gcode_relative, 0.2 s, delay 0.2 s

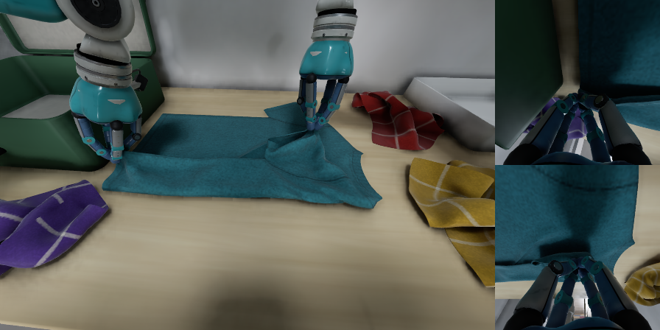R 437 -180 871, -25 5 -97, -82 -54 18, 0, tips 0 -5 123, 7 0 125, 0 8 126, -5 0 128. L 428 192 844, -10 36 -93, 52 -77 -36, 0, tips 0 8 124, 4 0 126, 0 -5 124, -8 0 127. Base. Head -8 45. Camera 157 -11 1053, 70 -10 -71, -14 -99 0

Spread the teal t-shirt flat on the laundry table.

T1 G91 G1 X5.4 Y-1.3 Z-13.6
T2 G91 G1 X2.9 Y-0.7 Z-5.7
